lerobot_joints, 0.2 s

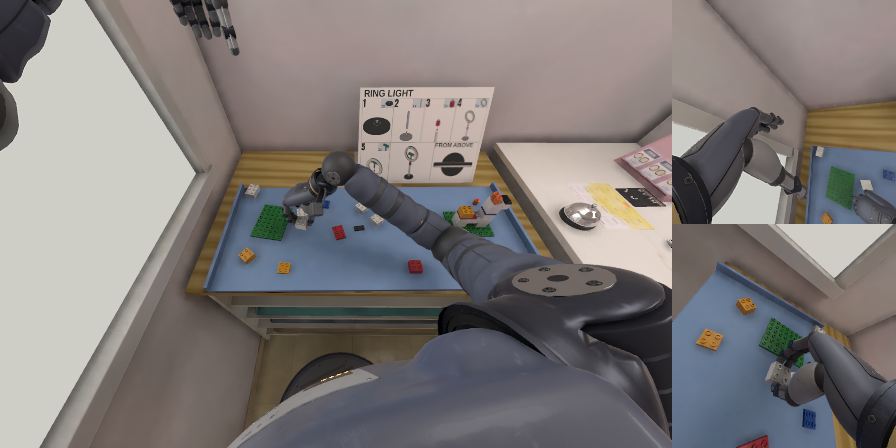R joints 35 29 -35 109 51 -80 -5, 514 -96 925, 0 0 -100, 63 78 0, 26, tips 15 26 124, 24 67 125, 7 68 125, -10 42 56, -22 41 51. L joints 115 -7 -76 41 67 -96 54, 649 -46 1311, 0 0 -100, -98 -18 0, 96, tips 15 12 123, 21 -106 124, 4 -106 125, -13 -107 122, -28 -104 102. Torso joints 726. Head -24 53. Camera 118 -30 1429, 55 -24 -80, -40 -92 0
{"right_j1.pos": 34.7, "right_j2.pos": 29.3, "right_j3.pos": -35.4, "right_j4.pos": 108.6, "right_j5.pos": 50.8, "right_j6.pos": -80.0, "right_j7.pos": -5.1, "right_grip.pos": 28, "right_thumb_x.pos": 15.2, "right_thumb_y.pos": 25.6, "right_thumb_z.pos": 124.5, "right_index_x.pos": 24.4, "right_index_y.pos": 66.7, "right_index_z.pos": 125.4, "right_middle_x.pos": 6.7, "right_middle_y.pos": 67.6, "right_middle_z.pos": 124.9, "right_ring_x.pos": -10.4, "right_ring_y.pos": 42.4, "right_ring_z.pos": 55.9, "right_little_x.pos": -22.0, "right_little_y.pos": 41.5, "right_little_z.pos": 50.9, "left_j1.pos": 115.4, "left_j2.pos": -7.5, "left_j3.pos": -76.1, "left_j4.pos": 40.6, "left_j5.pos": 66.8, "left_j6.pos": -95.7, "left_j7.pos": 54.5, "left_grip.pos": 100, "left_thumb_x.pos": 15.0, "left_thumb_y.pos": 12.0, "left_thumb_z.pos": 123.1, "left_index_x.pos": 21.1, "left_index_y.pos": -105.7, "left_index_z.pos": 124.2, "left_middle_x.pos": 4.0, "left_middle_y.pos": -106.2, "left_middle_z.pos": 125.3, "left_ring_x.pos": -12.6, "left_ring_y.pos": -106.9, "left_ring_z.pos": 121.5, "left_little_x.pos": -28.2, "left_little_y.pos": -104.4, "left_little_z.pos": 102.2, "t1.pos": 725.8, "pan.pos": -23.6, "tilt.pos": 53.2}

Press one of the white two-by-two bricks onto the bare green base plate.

{"right_j1.pos": 39.7, "right_j2.pos": 22.2, "right_j3.pos": -39.3, "right_j4.pos": 100.5, "right_j5.pos": 49.2, "right_j6.pos": -78.8, "right_j7.pos": -7.5, "right_grip.pos": 12, "right_thumb_x.pos": 16.9, "right_thumb_y.pos": 44.0, "right_thumb_z.pos": 119.5, "right_index_x.pos": 22.9, "right_index_y.pos": 57.5, "right_index_z.pos": 123.1, "right_middle_x.pos": 6.2, "right_middle_y.pos": 59.7, "right_middle_z.pos": 122.1, "right_ring_x.pos": -10.6, "right_ring_y.pos": 42.7, "right_ring_z.pos": 55.6, "right_little_x.pos": -21.3, "right_little_y.pos": 40.7, "right_little_z.pos": 51.6, "left_j1.pos": 115.4, "left_j2.pos": -7.5, "left_j3.pos": -76.1, "left_j4.pos": 40.7, "left_j5.pos": 66.9, "left_j6.pos": -95.7, "left_j7.pos": 54.5, "left_grip.pos": 100, "left_thumb_x.pos": 15.0, "left_thumb_y.pos": 12.0, "left_thumb_z.pos": 123.1, "left_index_x.pos": 21.1, "left_index_y.pos": -105.6, "left_index_z.pos": 124.2, "left_middle_x.pos": 4.0, "left_middle_y.pos": -106.2, "left_middle_z.pos": 125.3, "left_ring_x.pos": -12.6, "left_ring_y.pos": -106.9, "left_ring_z.pos": 121.5, "left_little_x.pos": -28.2, "left_little_y.pos": -104.4, "left_little_z.pos": 102.2, "t1.pos": 725.8, "pan.pos": -23.5, "tilt.pos": 53.2}
